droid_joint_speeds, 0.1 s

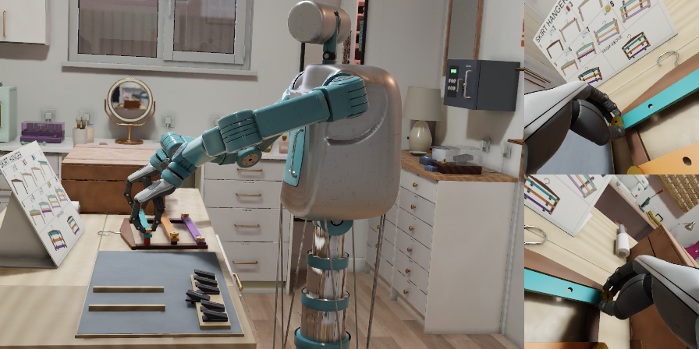R joints 37 25 -37 85 11 -76 52, 566 -245 60, 0 0 -100, 94 -33 0, 17, tips 14 31 124, 24 62 125, 7 62 125. L joints 77 16 -104 82 36 -72 99, 540 72 61, 0 1 -100, -97 -24 0, 16, tips 16 -30 124, 25 -61 126, 6 -61 125. Torso joints 411. Base. Camera 559 2048 530, -16 -97 -15, -99 16 5

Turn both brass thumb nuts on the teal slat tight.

[0.23, -0.65, 0.13, -0.62, -0.86, -0.91, 1.36, 0.98, 0.000, 0.000, 0.000, 0.000, 0.000, 0.000, 0.000, 0.000, 0.000, 0.28, 0.36, -0.36, 0.11, 0.24, 1.42, -1.43, 1.00, 0.000, 0.000, 0.000, 0.000, 0.000, 0.000, 0.000, 0.000, 0.000, -0.009, 0.000, 0.000, 0.00]
